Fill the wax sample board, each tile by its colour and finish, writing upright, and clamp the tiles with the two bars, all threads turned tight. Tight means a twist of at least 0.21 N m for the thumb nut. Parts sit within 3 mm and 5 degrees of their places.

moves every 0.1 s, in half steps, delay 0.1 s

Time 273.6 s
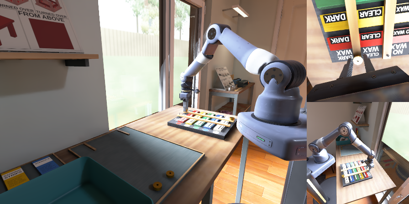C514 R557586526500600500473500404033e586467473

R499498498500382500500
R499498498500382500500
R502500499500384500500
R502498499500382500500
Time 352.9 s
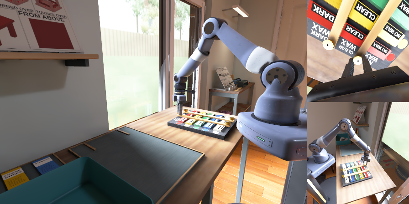C514 R543585508500600500494500400025e577462464

R499500498500590500500
R499500498500568500510
R499500498500536500508
R500498500500512500500
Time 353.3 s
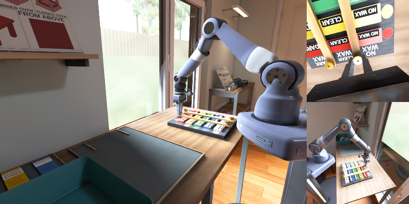C514 R543585508500600500441500419030e577462464

hold
R502498499
hold
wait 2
R502498499501452502500
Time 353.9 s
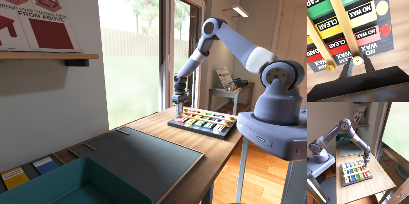C514 R543585508500600500437500423033e577462464

R502498499501402502500
R502498499500386500500
R500500500500384500500
R500500500500384500500
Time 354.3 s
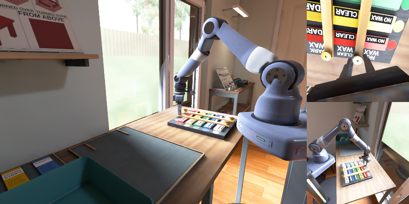C514 R543585508499600500499500400033e577462464

R502500499500382500500
R502498499500382500500
R502498499500382500500
R500498500501382502500
